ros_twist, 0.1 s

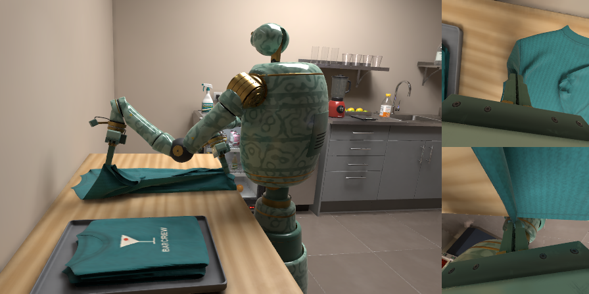R 207 91 80, -48 4 -88, 64 -67 -38, 3. L 497 483 148, 3 27 -96, 69 -70 -18, 2. Base. Camera -508 1259 523, 53 -82 -24, -83 -55 5

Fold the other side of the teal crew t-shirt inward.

right_twist: {linear: {x: 0.000, y: 0.000, z: 0.000}, angular: {x: 0.00, y: 0.00, z: 0.00}}
right_gripper: {position: 0.000}
left_twist: {linear: {x: 0.003, y: -0.003, z: 0.000}, angular: {x: 0.00, y: 0.00, z: 0.00}}
left_gripper: {position: 0.000}
cmd_vel: {linear: {x: 0.051, y: -0.053}, angular: {z: 0.00}}
